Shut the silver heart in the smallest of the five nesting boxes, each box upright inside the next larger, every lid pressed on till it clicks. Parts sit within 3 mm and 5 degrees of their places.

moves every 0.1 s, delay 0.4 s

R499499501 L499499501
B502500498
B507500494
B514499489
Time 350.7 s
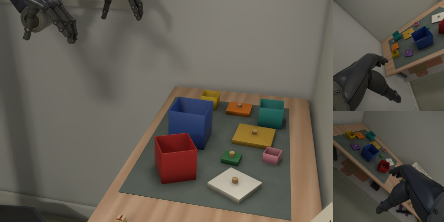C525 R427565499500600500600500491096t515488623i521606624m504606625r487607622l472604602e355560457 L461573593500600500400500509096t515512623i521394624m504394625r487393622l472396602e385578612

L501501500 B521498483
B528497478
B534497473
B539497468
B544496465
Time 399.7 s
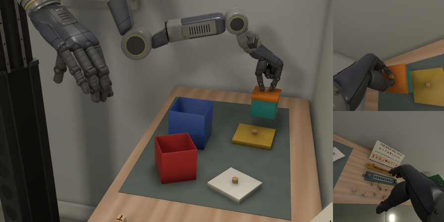C525 R461564418500600500582500443096t515488623i521606624m504606625r487607622l472604602e378560417 L575615545500600500400500499004t515469625i516443626m507456567r490459560l479459554e473586554

L461480466500515501500
L461481465500515501500
L460483465500515501500
L460484465500515500500
L460486465500515500500
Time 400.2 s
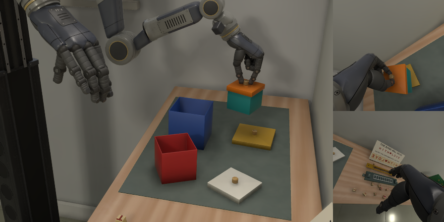C525 R461565418500600500582500443096t515488623i521606624m504606625r487607622l472604602e378560417 L554603526501600500404501526005t515469625i516443626m507455565r490458558l478459552e463589555

L460488465499515501500
L460491465499515501500
L460494465500515501500
L460500465500515501500
L461506466500515500500
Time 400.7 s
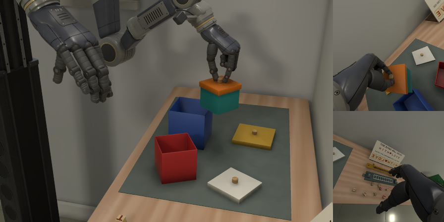C525 R461565418500600500582500443096t515488623i521606624m504606625r487607622l472604602e378560417 L532594506501600500415500553005t515469625i516443626m507455565r490457558l478459552e459590555

L467517471500513500500
L475526479499509500500
L486524489499505500500t502490498m500500499l500499500
L495516497
L499508501
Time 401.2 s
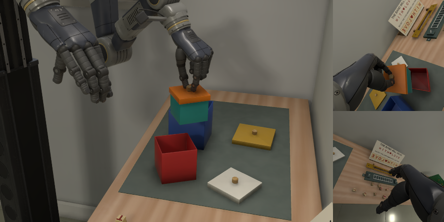C525 R461565418500600500582500443096t515488623i521606624m504606625r487607622l472604602e378560417 L510595486500600501434500575005t515469625i516443626m507455565r490457558l478459552e456591556

hold
hold
hold
hold
hold
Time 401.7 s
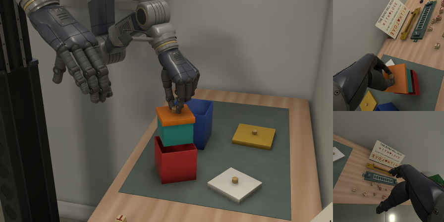C525 R461565418500600500582500443096t515488623i521606624m504606625r487607622l472604602e378560417 L505605482500600500438500579004t516468625i516443626m507455564r490457558l478459552e452592559

hold
L500498502
hold
hold
hold
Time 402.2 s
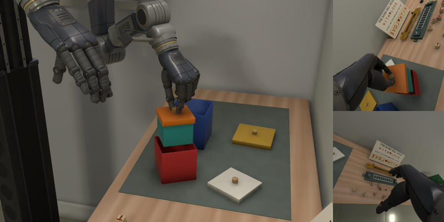C525 R461565418500600500582500443096t515488623i521606624m504606625r487607622l472604602e378560417 L505605482500600500438500579004t516468625i516443626m507455564r490457558l478459552e452592559

hold
L499505501
L500512502
L500523502
L500531502
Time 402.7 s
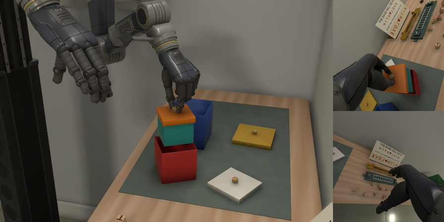C525 R461565418500600500582500443096t515488623i521606624m504606625r487607622l472604602e378560417 L505604482500600500438500579004t516468625i516443626m507455564r490457558l478459552e452592559

L499532501
L499529501
L500521501
L500512502
L500504502
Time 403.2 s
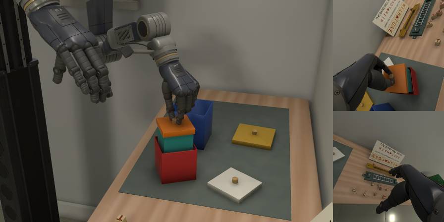C525 R461565418500600500582500443096t515488623i521606624m504606625r487607622l472604602e378560417 L505616482500600500438500579004t516468625i516443626m507455564r490457558l478459552e448592564

hold
L499499501
hold
hold
hold
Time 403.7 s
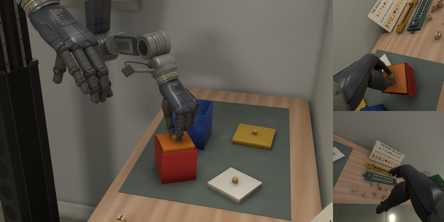C525 R461565418500600500582500443096t515488623i521606624m504606625r487607622l472604602e378560417 L505625482500600500438500579004t516468625i516443626m507455564r490457558l478459552e447592565

hold
L500502501
L500506502
L500510502
L500512502
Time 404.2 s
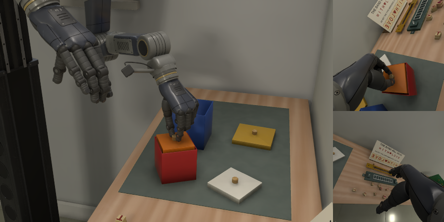C525 R461565418500600500582500443096t515488623i521606624m504606625r487607622l472604602e378560417 L505625482500600500438500579004t516468625i516443626m507455564r490457558l478459552e447592565

L500510501
L500506501
L499502501
hold
hold
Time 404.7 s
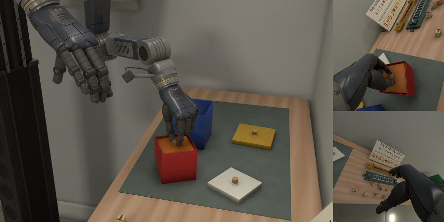C525 R461565418500600500582500443096t515488623i521606624m504606625r487607622l472604602e378560417 L505630482500600500438500579004t516468625i516443626m507455564r490457558l478459552e446592566

L500500501t500495499i500505499
Lt500501500i500501500
Lt500502500i500499500
Lt500503500i500497500
Lt500503500i500496500
Lt500506499i499490499m500500502r500500502l500500502
Lt500510499i499483498m500501505r500500503l501502503
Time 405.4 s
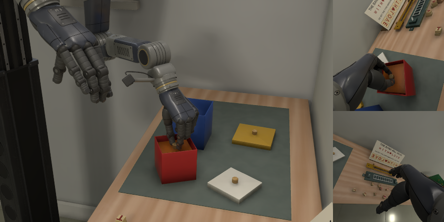C525 R461565418500600500582500443096t515488623i521606624m504606625r487607622l472604602e378560417 L505631482500600500438500579006t515470625i516442627m507455564r490457558l478459552e446592566

Lt500506499i499485498m499500504r500502505l500501503
Li500494500m499500506r500502504l501502503
Li500501501m500500505r500500502l501502503
L499496501i500503501r500500502l501501503
L499491501m500500502r500500502
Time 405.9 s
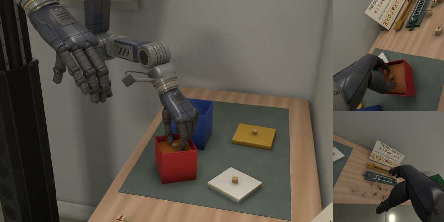C525 R461565418500600500582500443096t515488623i521606624m504606625r487607622l472604602e378560417 L505631482500600500438500579023t515479624i515426625m507456568r490458561l478460555e446592566

L504484499
L511478496t500499500l500500501
L523480492500498501500r500501501
L535491486500497501500
L543502482500496500500
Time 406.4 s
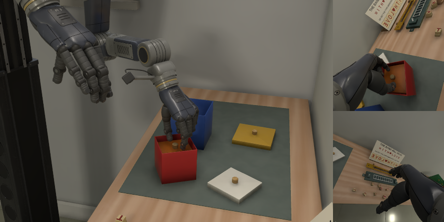C525 R461565418500600500582500443096t515488623i521606624m504606625r487607622l472604602e378560417 L506627482500600500438500579022t515479624i515427626m506456574r490459565l479461559e447592565

L544510482500496499500
L542515483499496499500
L539521484499496500500
L533525487499497500500
L526529491500498499500
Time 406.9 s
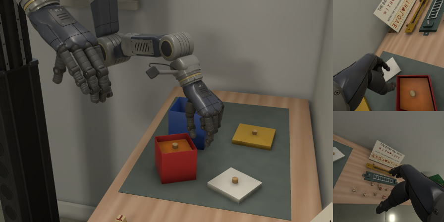C525 R461565418500600500582500443096t515488623i521606624m504606625r487607622l472604602e378560417 L525625473500600501434499575022t515478624i515427626m506456574r490460566l478461559e460590552

L516526495500498499500
L507519498
L501511500
L499504501
hold
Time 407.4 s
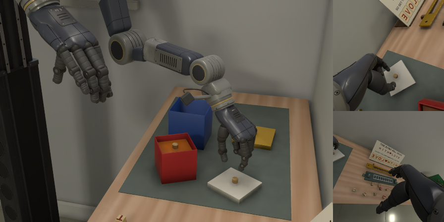C525 R461565418500600500582500443096t515488623i521606624m504606625r487607622l472604602e378560417 L542638466499600501430499572022t515478624i515427626m506456574r490460566l478461559e471584543

hold
hold
L501504500t500496500i500506499
L502509499
L501511499t500496500i500506500
L500510500t500496500i500504500
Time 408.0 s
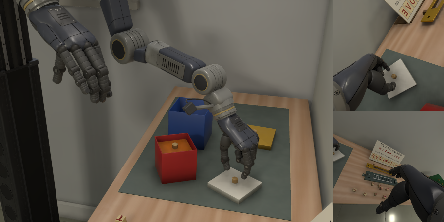C525 R461565418500600500582500443096t515488623i521606624m504606625r487607622l472604602e378560417 L542641466500600500430500572022t515478624i515427626m506456574r490460566l478461559e472584542

L500506501i500504500
Lt499496500i500505500
L499500502t499496500i500504500
Li500505500
Lt500501500i500505500
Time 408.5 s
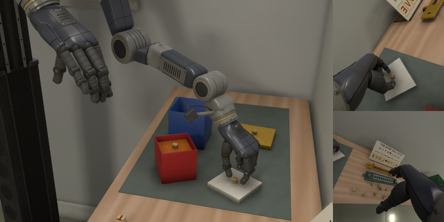C525 R461565418500600500582500443096t515488623i521606624m504606625r487607622l472604602e378560417 L543646465500600500430499572013t516473624i515434625m506456574r490460566l478461559e473583541

Li500505500
L499499501i501506500
L499495501i501506500
L499487501i501506500
L499474501t500495499i500503498
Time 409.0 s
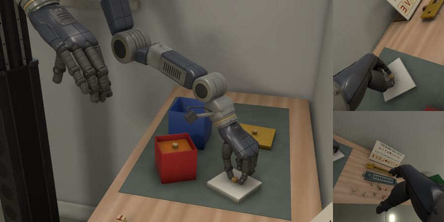C525 R461565418500600500582500443096t515488623i521606624m504606625r487607622l472604602e378560417 L543646465500600500430500572008t515471624i516440626m506456574r490460566l478461559e473583541

L496463503500502500500t501492499i501505498m500501498r500500498l501499498
L491455505500504500500t501493499i501503498m500500497r500500497
L485453508500507500500t501493499i501505499m500500497r500500497l501500497
L477457511500510500500i501507498m500500497r500500497l500500498
L470463513500513500500t501493498i501508497m500500497l500500498
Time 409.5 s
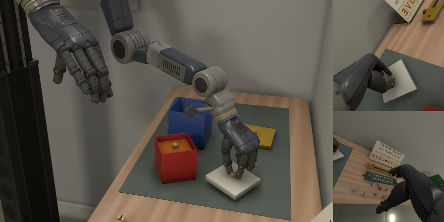C525 R461565418500600500582500443096t515488623i521606624m504606625r487607622l472604602e378560417 L542638465500600500430500572006t515472624i516445626m506456574r490460566l479461559e472584542

L463471516500515501500t501492498i501509497m500500497r500499497l500499498
L459480518500517501500t501491498m500500497l500499498
L458491519500518500500m500500497r500499498l500499498
L458501519500518500500r500499498l500499498
L462510517500516501500
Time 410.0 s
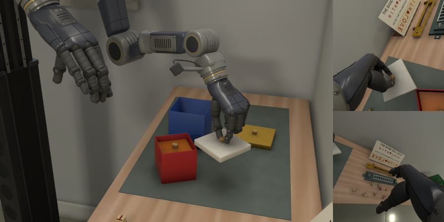C525 R461565418500600500582500443096t515488623i521606624m504606625r487607622l472604602e378560417 L531616471501600500444501583005t515470625i516445626m506456569r490460562l479461556e466588549

L469516514500514501500
L481516510500509501500
L491512505
L497507502
hold
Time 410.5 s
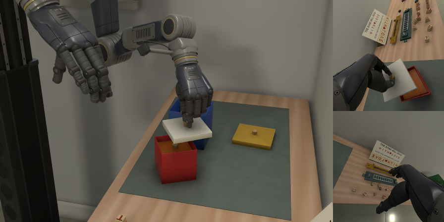C525 R461564418500600500582500443096t515488623i521606624m504606625r487607622l472604602e378560417 L509615480501600500473500596005t515470625i516445626m506456566r490458558l478459553e454591559

Lm500499499r500499499
L499499501500501500500
hold
L500500501500500500500
hold
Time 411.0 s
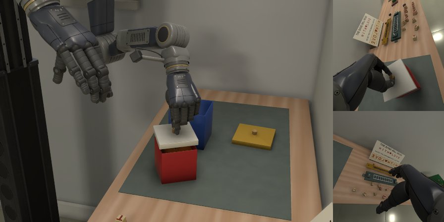C525 R461565418500600500582500443096t515488623i521606624m504606625r487607622l472604602e378560417 L505620482500600500478500598005t515470625i516445626m506456566r490458558l478459553e452592561

L500502501500498500500
L501504500499497501500
L501507500499497501500
L501509501499497501500
L500509501
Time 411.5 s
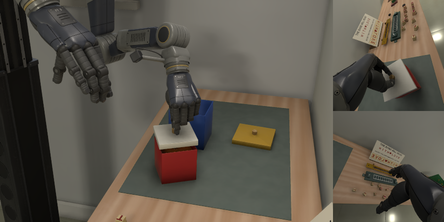C525 R461565418500600500582500443096t515488623i521606624m504606625r487607622l472604602e378560417 L505620482500600500477500597005t515470625i516445626m506455565r490458558l478459552e452592561

L500507501
hold
hold
hold
L499504501
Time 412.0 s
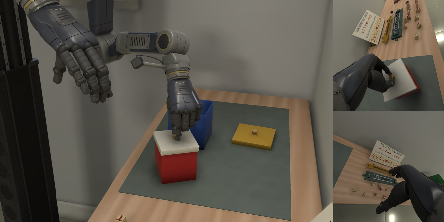C525 R461565418500600500582500443096t515488623i521606624m504606625r487607622l472604602e378560417 L506625481498600499474501597005t515470625i516445626m506455565r490458558l478459552e451592562

L499510501
L500512501
L499514502
hold
hold
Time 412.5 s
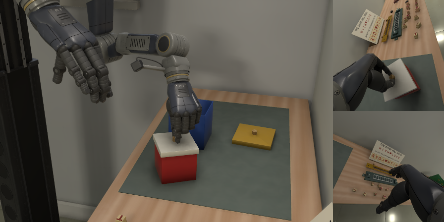C525 R461564418500600500582500443096t515488623i521606624m504606625r487607622l472604602e378560417 L506626481499600498474501597005t515470625i516445626m506455565r490458558l478459552e450592562

L500508502
L499503502
L499499502
L499496502
L499493502
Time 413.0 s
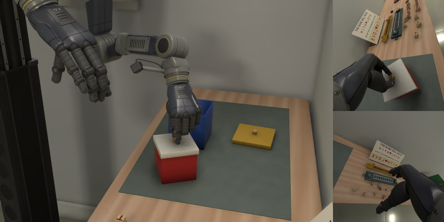C525 R461565418500600500582500443096t515488623i521606624m504606625r487607622l472604602e378560417 L506626481499600498474501597005t515470624i516445626m506455565r490458558l478459552e451592562

L499490502
hold
L500496501
hold
hold
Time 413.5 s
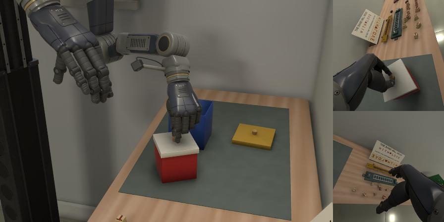C525 R461565418500600500582500443096t515488623i521606624m504606625r487607622l472604602e378560417 L506624481498600499474501597005t515470625i516445626m506455565r490458558l478459552e451592562

hold
hold
hold
hold
hold
